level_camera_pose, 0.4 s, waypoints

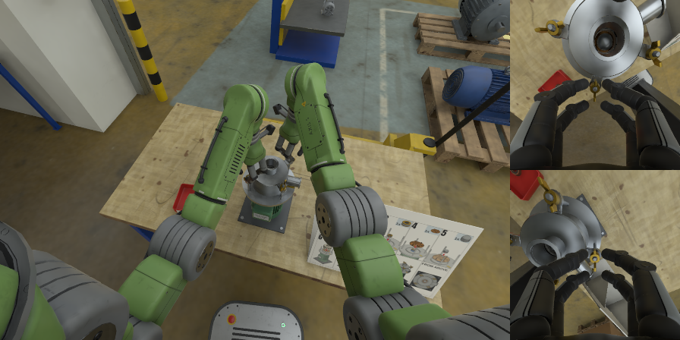R 115 592 467, 0 100 0, 75 0 66, 18, tips 19 -17 147, 18 17 146, -18 17 146, -18 -16 146. L -19 590 393, 0 100 0, 64 0 -77, 17, tips 19 17 146, 18 -16 146, -18 -16 146, -18 17 146. Base. Head 6 56. Camera 1645, 0 83 56, 100 0 0
R529648367500600500575500566018t500500500i500500500m500500500r500500500 L495648348500600500564500423017t500500500i500500500m500500500r500500500 B500500500 E500500

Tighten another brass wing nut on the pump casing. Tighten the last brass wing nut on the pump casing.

R529649367500600500575500566016t500503500i500498500m500498500r500502500 L495648348500600500564500423016t500498500i500502500m500502500r500498500
